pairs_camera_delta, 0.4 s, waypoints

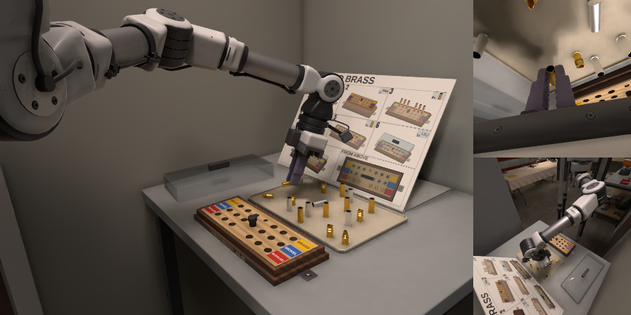R 134 51 843, -28 93 23, 19 29 -94, 10. Base. Camera 374, -6 -95 -32

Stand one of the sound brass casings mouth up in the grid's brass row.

position x=-50 y=-12 z=-30 rotation rx=+2.5 ry=+20.7 rz=-23.7 grip=-4 | base forward=+0 left=+0 turn_left=+0.0
